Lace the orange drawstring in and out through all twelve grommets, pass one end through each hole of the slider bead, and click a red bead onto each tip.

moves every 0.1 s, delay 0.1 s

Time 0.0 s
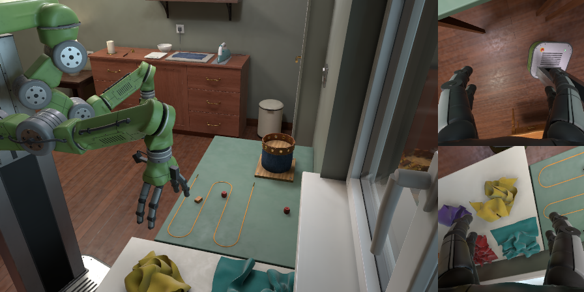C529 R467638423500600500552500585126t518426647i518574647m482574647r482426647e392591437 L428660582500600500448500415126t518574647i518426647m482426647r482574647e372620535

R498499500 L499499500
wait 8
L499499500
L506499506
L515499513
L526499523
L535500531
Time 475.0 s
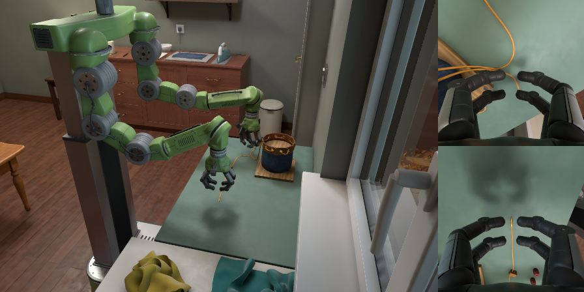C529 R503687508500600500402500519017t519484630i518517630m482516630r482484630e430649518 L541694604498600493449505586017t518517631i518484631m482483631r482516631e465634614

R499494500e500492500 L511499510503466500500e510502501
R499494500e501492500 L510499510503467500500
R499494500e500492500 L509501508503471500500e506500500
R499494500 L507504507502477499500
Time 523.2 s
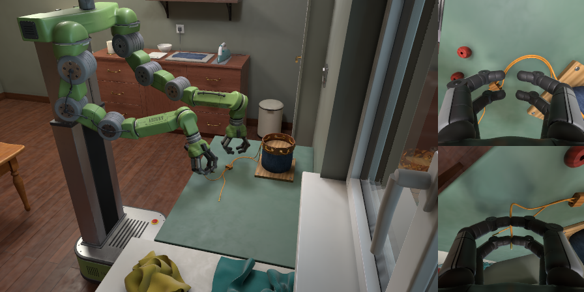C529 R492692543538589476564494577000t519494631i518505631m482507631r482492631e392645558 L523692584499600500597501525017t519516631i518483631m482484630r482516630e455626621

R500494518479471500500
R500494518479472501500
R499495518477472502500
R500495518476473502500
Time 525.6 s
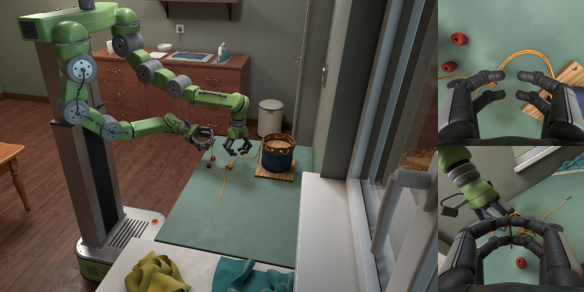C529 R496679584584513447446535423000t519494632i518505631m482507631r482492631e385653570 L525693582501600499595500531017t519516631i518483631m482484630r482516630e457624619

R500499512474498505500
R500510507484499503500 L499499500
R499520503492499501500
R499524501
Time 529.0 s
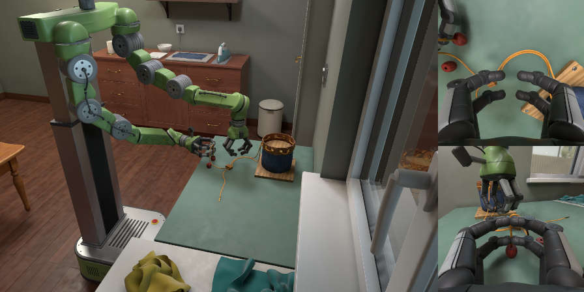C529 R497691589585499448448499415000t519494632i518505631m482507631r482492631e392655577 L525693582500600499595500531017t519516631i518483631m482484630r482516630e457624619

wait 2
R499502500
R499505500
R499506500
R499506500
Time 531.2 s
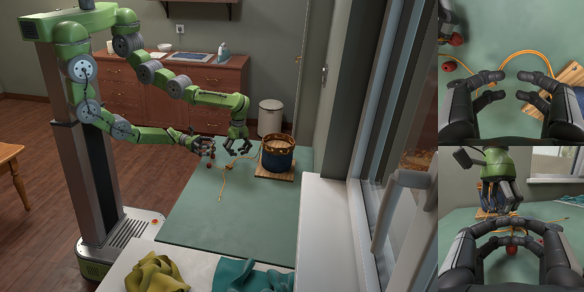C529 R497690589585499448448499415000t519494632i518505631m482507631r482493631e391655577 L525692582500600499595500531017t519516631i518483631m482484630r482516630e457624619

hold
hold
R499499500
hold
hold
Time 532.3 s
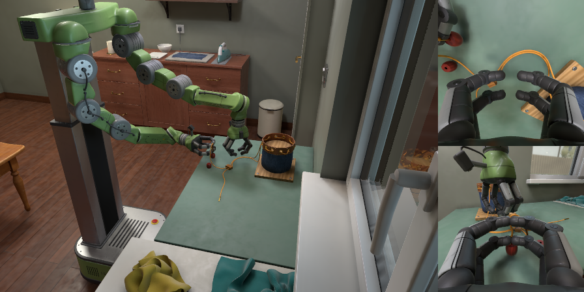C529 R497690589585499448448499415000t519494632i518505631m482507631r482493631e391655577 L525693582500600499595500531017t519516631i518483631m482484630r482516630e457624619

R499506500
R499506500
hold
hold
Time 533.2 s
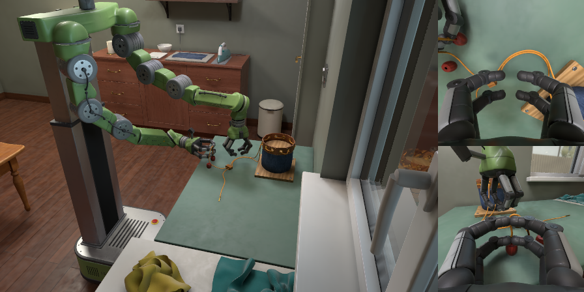C529 R497693589585499448448499415000t519493632i518505631m482507631r482493631e392656578 L525693582500600499595500531017t519516631i518483631m482484630r482516630e457624619

Rt499487500i500516500m500514500r500487500
Rt500492501i500512502r500490502
Ri500504501m500504501r500496501
hold
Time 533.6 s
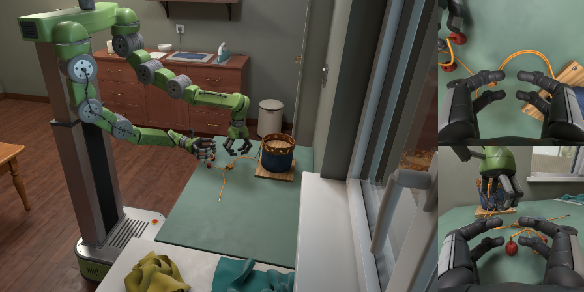C529 R497693589585499448448499415024t518480631i518520630m482520630r482481630e392656578 L525693582500600499595500531017t519516631i518483631m482484630r482516630e457624619

Rt500501500r500501500
Rm500499500
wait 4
R494499502i500499500m500499500r500501500
R490499505t500504498i500494497m500494497r500506497
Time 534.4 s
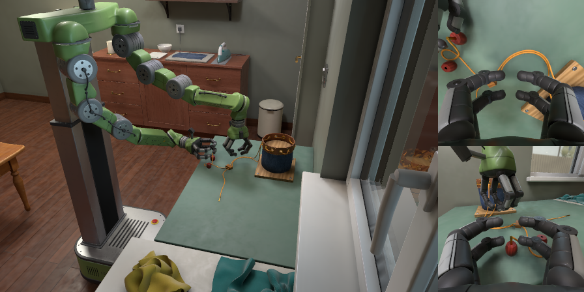C529 R497693589585499448448499415022t519481631i518519631m482519631r482481630e392656578 L525693582500600499595500531017t519516631i518483631m482484630r482516630e457624619

R487499507t500502500i500498500m500498500r500502500
R487498508t500503498i500495498m500495498r500505498
R485494509t500506497i500490496m500490496r500510496
R485486509t500501500i500498500m500498500r500501500
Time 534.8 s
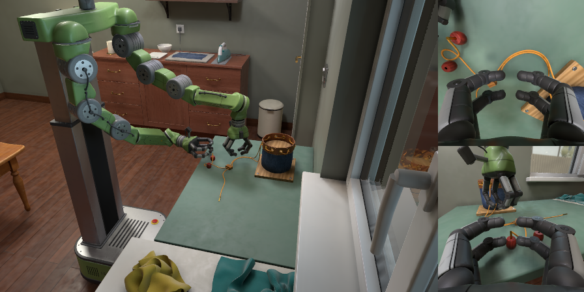C529 R493693592585499448448499415016t519484630i518516630m482516630r482485629e390656578 L525693582500600499595500531017t519516631i518483631m482484630r482516630e457624619

R486477508t500498502i500504502m500504502r500496502
R489470504501501499500i500506503
R493465497507501498500m500504502r500496502
R496466489514501497500
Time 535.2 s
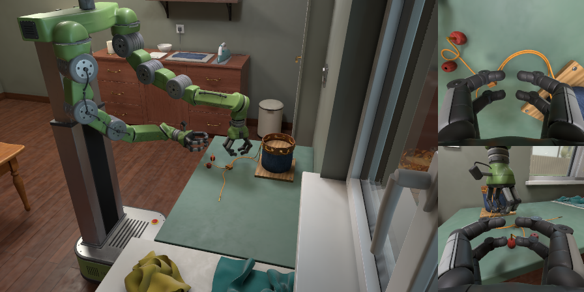C529 R487685595585499448448500415015t519484630i518515630m482515630r482485630e385656575 L525693582500600499595500531017t519516631i518483631m482484630r482516630e457624619

R498477478523502496500
R499490470531503495500
R500497468534505494500
R501498469535506494500
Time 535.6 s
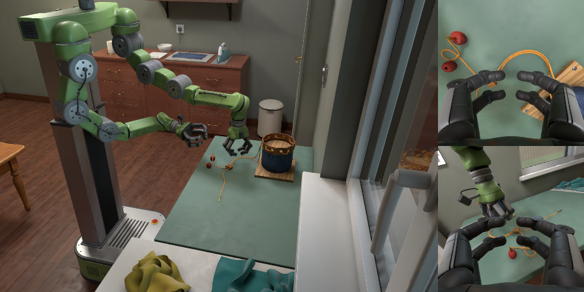C529 R487676587584512448447528420017t519483631i518516630m482516631r482484630e379654567 L525693582500600499595500531017t519516631i518483631m482484630r482516630e457624619

R501499470534508494500
R501499470534509494500
R502499470534510494500
R502500471533512494500
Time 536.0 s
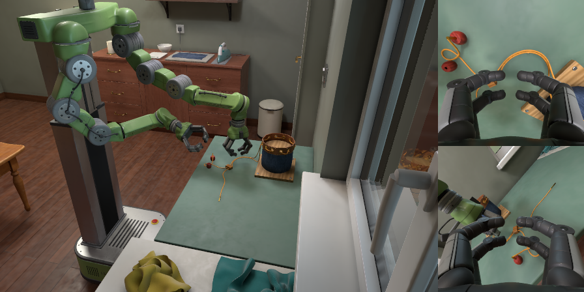C529 R487676574581530450444566450017t519483631i518516630m482516631r482484630e374653561 L525693582500600499595500531017t519516631i518483631m482484630r482516630e457624619

R502500473532514494500
R502500473531515494500
R503500474531516494500
R503501475530517495500
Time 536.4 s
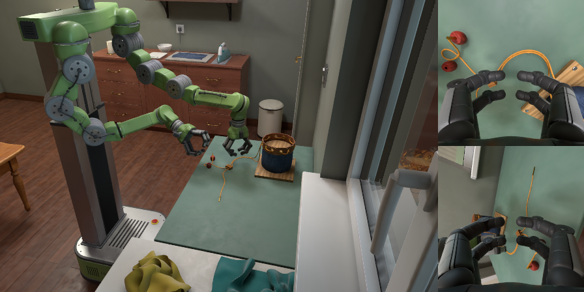C529 R488677562575546453446584496017t519483631i518516630m482516631r482484630e371652559 L525693582500600499595500531017t519516631i518483631m482484630r482516630e457624619

R503501476530519495500
R504502476530520495500
R504502477529521496500
R504502478527522496500
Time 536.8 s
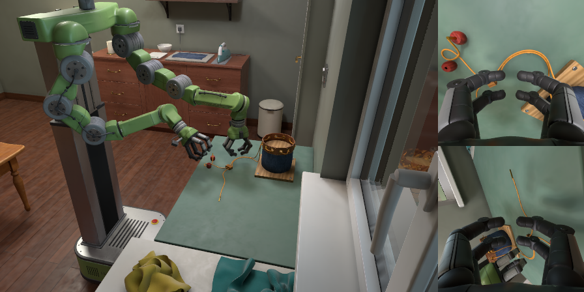C529 R490678552568560458457579545017t519483631i518516630m482516631r482484630e373651559 L525693582501600499595500531017t519516631i518483631m482484630r482516630e457624619

R504503479526523497500
R505503480526524497500
R505503480526525497500
R504503481525525498500
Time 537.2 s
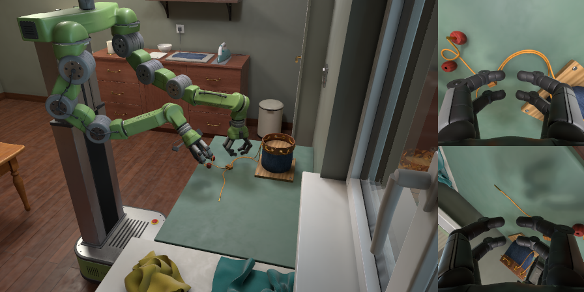C529 R492680543558573463482556581017t519483631i518516630m482516631r482484630e380649559 L525693582501600499595500531017t519516631i518483631m482484630r482516630e457624619

R505503482523526498500
R505504483522528499500
R506505484521529500500
R506505485521529500500
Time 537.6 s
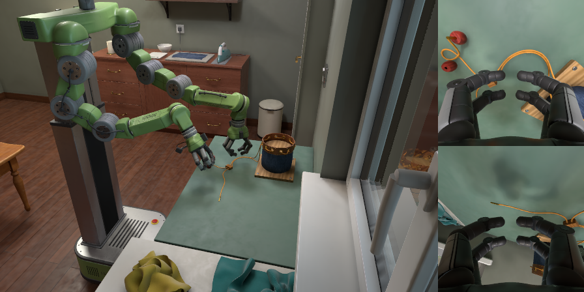C529 R494682537549581469512529595017t519483631i518516630m482516631r482484630e388646558 L525693582501600499595500531017t519516631i518483631m482484630r482516630e457624619

R506505485520529501500
R506505486519530501500
R507505488518531502500
R507507489517531503500
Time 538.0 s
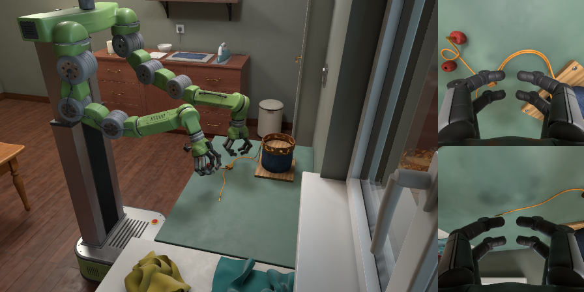C529 R497685530536591477556499583017t519483631i518516630m482516631r482484630e398641554 L525693582501600499595500531017t519516631i518483631m482484630r482516630e457624619

R507507489515532504500
R507507490514532505500
R508506490514533506500
R508507492513532506500
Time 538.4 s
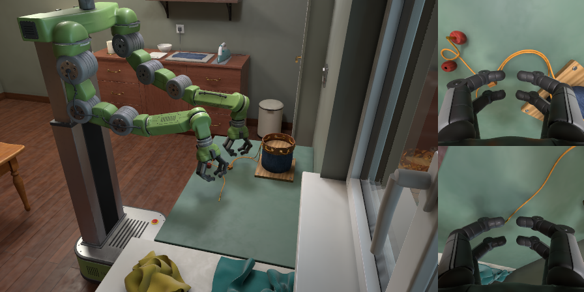C529 R500689525522596485587488548017t519483631i518516630m482516631r482484630e410635550 L525693581501600499595500531017t519516631i518483631m482484630r482516630e457624619

R508507493511532507500
R508508494509532508500
R507508495507528507500
R505510496506523506500
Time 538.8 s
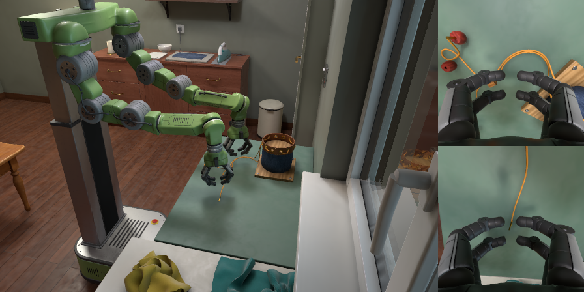C529 R503692522507600495600493503017t519483631i518516630m482516631r482484630e424626545 L525693581501600499595500531017t519516631i518483631m482484630r482516630e456624619

R502513498504513503500
R500515500501505501500
R498511501500501500500
R499504501
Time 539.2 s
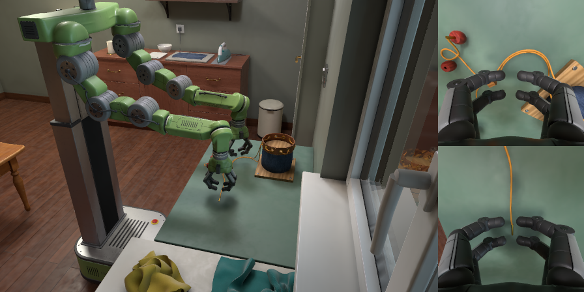C529 R505697521500600500598500481017t519483631i518516630m482516631r482484630e431622542 L525693581501600499595500531017t519516631i518483631m482484630r482516630e456625619

hold
hold
hold
hold
hold
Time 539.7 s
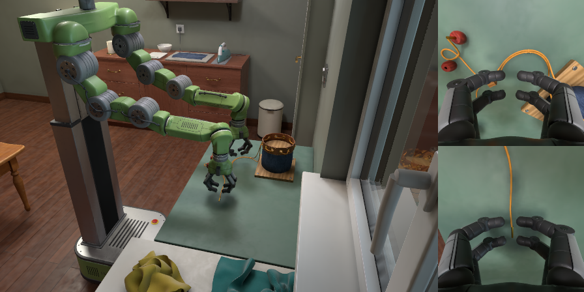C529 R505699521500600500598500481017t519483631i518516630m482516631r482484630e431622542 L525693581501600499595500531017t519516631i518483631m482484630r482516630e456624619

hold
hold
R498499501
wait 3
R500506501
R501513502500501500500
R500515502
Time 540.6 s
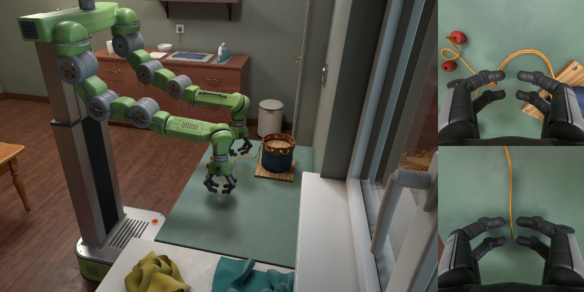C529 R505700521500600500598500481017t519483631i518516630m482516631r482484630e431623542 L525693581501600499595500531017t519516631i518483631m482484630r482516630e456624619

R500512501500501499500
R499510501
R499507501
R499503501
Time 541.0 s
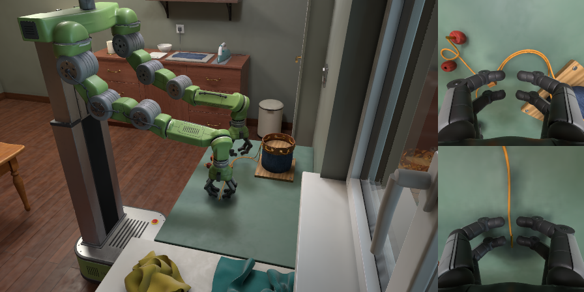C529 R505706522500600500598500479017t519483631i518516630m482516631r482484630e432624541 L525693581500600499595500531017t519516631i518483631m482484630r482516630e456624619

hold
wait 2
Rt500503500i500498500m500497500r500502500
Rt500505500i500495500m500495500r500505500
Rt500505500
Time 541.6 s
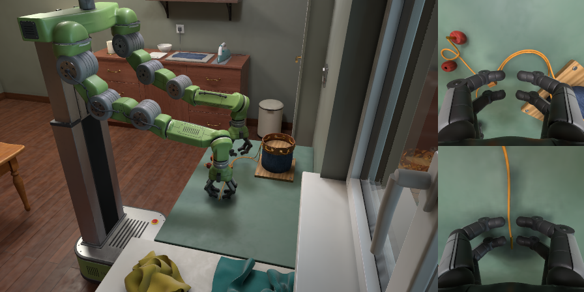C529 R505707522500600500598500479014t519485630i518515630m482515630r482485630e432625541 L525693581501600499595500531017t519516631i518483631m482484630r482516630e456624619

Rt500504500i500495500m500495500r500505500
Rt500503500i500495500m500495500r500505500
Rt500503500i500495500m500495500r500505500
Rt500503500i500495500m500495500r500505500
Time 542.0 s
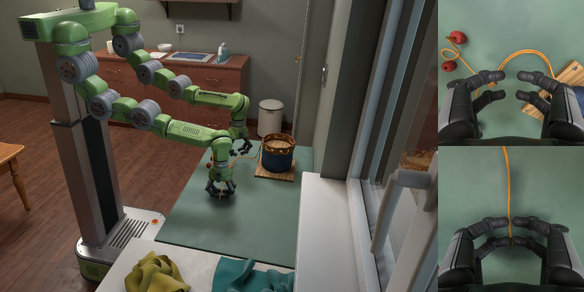C529 R505707522500600500598500479004t519490630i518510630m482510630r482490630e432625541 L525693581501600499595500531017t519516631i518483631m482484630r482516630e456624619

Rt500503500i500495500m500495500r500505500
Rt500504500i500495500m500501500r500499500
Rt500504500i500495500
R498501501t500505499i500494499
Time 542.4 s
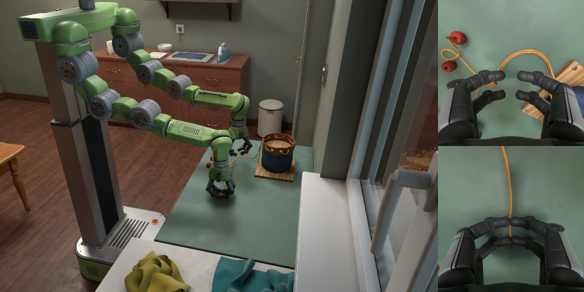C529 R505707522501600500598499479000t519492631i518506631m482508631r482492631e432625541 L525693582501600499595500531017t519516631i518483631m482484630r482516630e456624619

Rt500502498i500496497m500496498r500504498
Rt500504496i500493495m500493497r500507497e501511499
Rm500493497
hold
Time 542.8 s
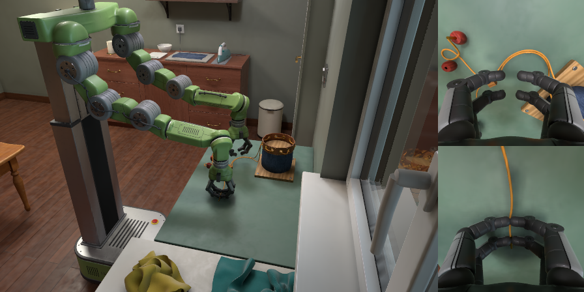C529 R505707522501600500598499479000t519492631i518506631m482508630r482492630e432625541 L525693582501600499595500531017t519516631i518483631m482484630r482516630e457624619

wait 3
R498498501t500508494i500487492m500487493r500513493
R498495501t500509494i500487491
R499492500i500486491m500486492r500514492
R499490500t500510493i500485490m500485490r500515490
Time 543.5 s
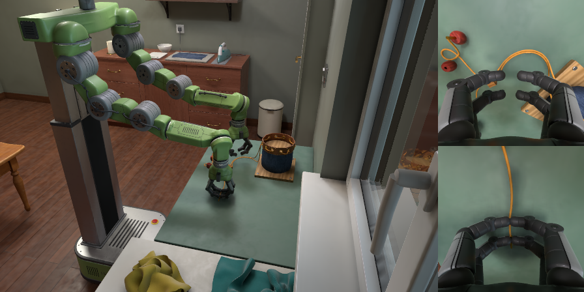C529 R505706522500600500598500479000t519492631i518505631m482507631r482492631e432626542 L525693581500600499595500531017t519516631i518483631m482484630r482516630e457624619

R498489501m500484490r500516490
R498488501t500511492i500484489m500484489r500516489
R499486501i500483488m500483488r500517488
R499486501t500512492m500482488r500518488
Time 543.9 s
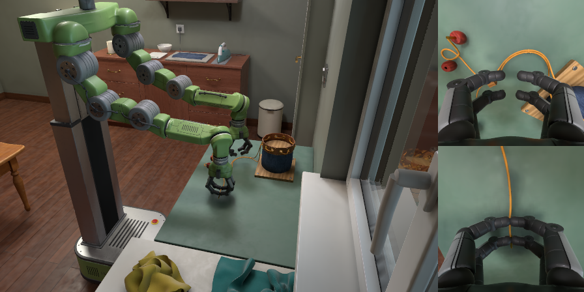C529 R505702522501600500598499479000t519492631i518505631m482507631r482492631e431625542 L525693581500600499595500531017t519516631i518483631m482484630r482516630e456624619

R499490501t500512491i500482487m500481487r500519487
Rt500513490i500481486m500481486
Rm500480485r500520485
Rt500514490i500480485m500479485r500521485
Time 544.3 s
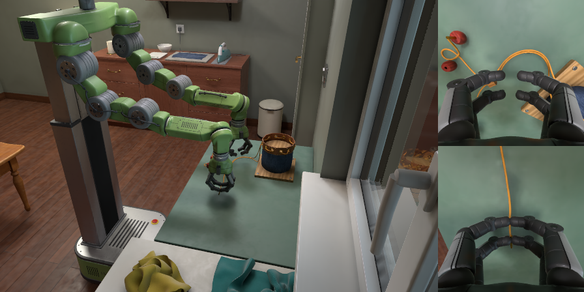C529 R505699522501600500598499479000t519493631i518505631m482507631r482492631e431623542 L525693581500600499595500531017t519516631i518483631m482484630r482516630e456624619

Ri500479484m500478484r500521484
Rt500515489i500479483m500478483r500522484
R498498502i500478483m500477483r500523483 L498499501500499500500
R497497506504501497500t500516488i500477482m500476482r500524482e493510500 L496499503499498499500
R495495511508503493500i500476481m500476481 L494498504498497498500
R492492518514506489500t500517487i500476480m500475480r500525480 L493497505498496498500
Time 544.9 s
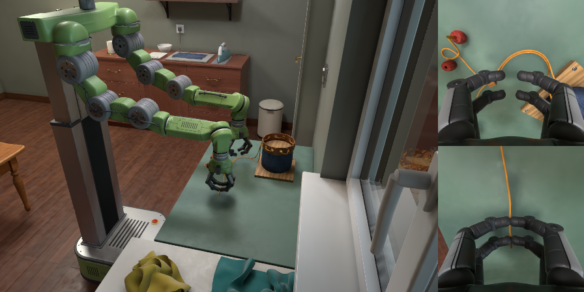C529 R505698523502600502598499479000t519493631i518505631m482507631r482492631e429625542 L525693582501600499595499532017t519516631i518483631m482484630r482516630e456625620

R490488525519507485500i500475479m500474479 L492496505497495497500
R488487531523509483500t500518486i500474479r500526479 L490496506496494496500
R487486535526509483500i500474478m500473478 L488496507495492496500
R487485538528509483500t500518485i500473477m500473477r500527477 L488495508495491496500
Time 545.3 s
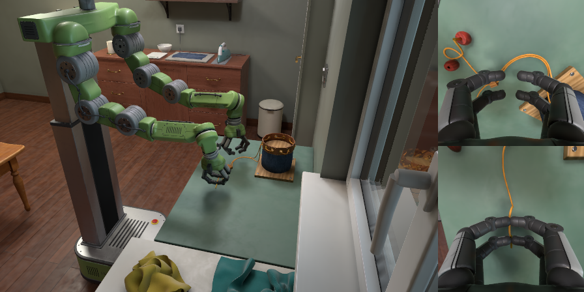C529 R502694532522595524594486468000t519493631i518505631m482507631r482492631e415632543 L522692583506600495592497539017t519516631i518483631m482484630r482516630e450632624

R488485539529509483500t500519485i500472476m500472477r500528477 L488496509495491496500
R488485539530509484500t500519484i500472475m500471476r500529476 L487496509493491495500
R488485539531508484500i500471474m500471475r500529475 L486495510492490495500
R488486538532506485500 L485495511492489495500
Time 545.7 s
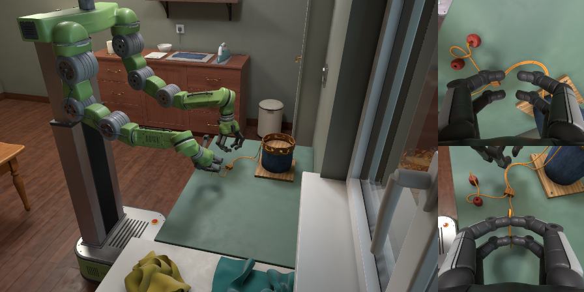C529 R498687549547571552584482449000t519494631i518505632m482507632r482492631e397639546 L517690586513598488586495551017t519516631i518483631m482484630r482516630e441640629

R489487538532505485500t500520484 L485495510492489495500
R489489536532504485500 L486496509492490496500
R490490533531503485500 L488496508493491497500
R492493528527501487500 L489496507493492497500
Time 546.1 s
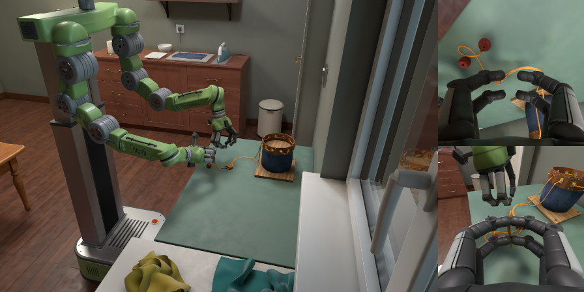C529 R494681565562533571577490437000t519494631i518506632m482507632r482492631e385646551 L512688590523595480577495564017t519516631i518483631m482484630r482516630e430647636

R494498522522501489500 L489497507494493497500
R496510513514501493500 L491497506495495497500
R498520506r500530475 L493497504496496498500
R499523502502500499500 L495498503497496499500
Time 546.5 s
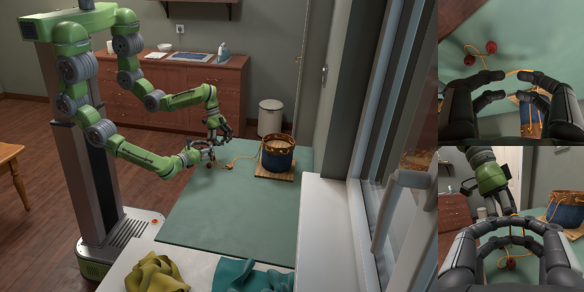C529 R492679574566501575575499434000t519494631i518506632m482507632r482492631e383651553 L508686592529592474570498572017t519516631i518483631m482484630r482516630e423650640

R499520500 L496498503497497499500
R499512500i500470473m500470474 L497499502
hold
R499500501
